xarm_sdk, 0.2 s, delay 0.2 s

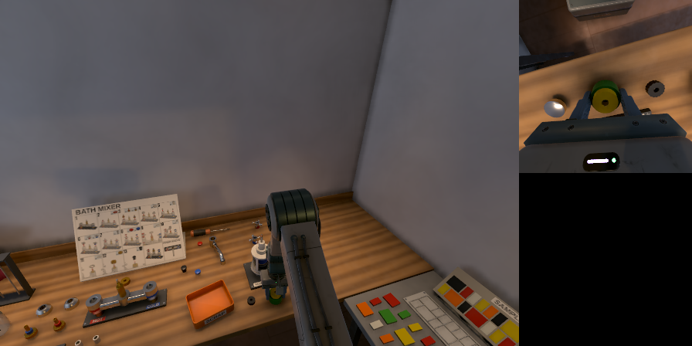R 571 -20 22, 1 0 -100, 4 100 0, 51. Base. Camera 13 135 838, 88 -15 -45, -16 -99 0
arm.set_servo_cartesian([571.0, -20.2, 21.7, 179.8, 0.4, 177.7])
arm.set_gripper_position(392)
base.move(0.0, 0.0, 0.0)

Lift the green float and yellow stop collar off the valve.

arm.set_servo_cartesian([571.3, -20.3, 21.6, 179.8, 0.3, 177.7])
arm.set_gripper_position(539)
